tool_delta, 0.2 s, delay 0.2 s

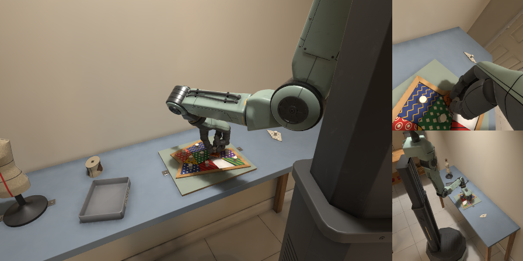R 41 511 734, 0 100 0, 88 0 47, 4, tips 19 44 149, 31 65 150, 8 69 149, -13 49 77. Base. Camera 552, -2 51 86, 100 5 0

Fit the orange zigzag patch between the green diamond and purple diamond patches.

R501499507500500500502t500499500i500501500m500501500r500499500
